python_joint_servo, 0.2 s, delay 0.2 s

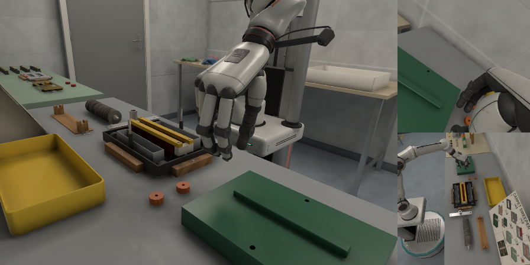R joints -39 21 84 -46 58 39, 634 384 940, 0 0 -100, 100 0 0, 37, tips 21 37 177, 33 94 178, 9 95 178, -14 57 94, -30 55 85. Torso joints 362. Camera 1016 686 1145, -65 -67 -35, -73 68 4
arm.servo_j([-0.689, 0.366, 1.461, -0.798, 1.010, 0.676])
arm.gripper.move(0.037)
arm.move_thumb(0.021, 0.037, 0.177)
arm.move_index(0.033, 0.094, 0.178)
arm.move_middle(0.009, 0.095, 0.178)
arm.move_ring(-0.014, 0.057, 0.094)
arm.move_little(-0.030, 0.055, 0.085)
torso.move(0.362)

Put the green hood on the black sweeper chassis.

arm.servo_j([-0.758, 0.519, 1.246, -0.834, 1.108, 0.682])
arm.gripper.move(0.034)
arm.move_thumb(0.021, 0.039, 0.177)
arm.move_index(0.033, 0.094, 0.177)
arm.move_middle(0.009, 0.094, 0.178)
arm.move_ring(-0.014, 0.057, 0.093)
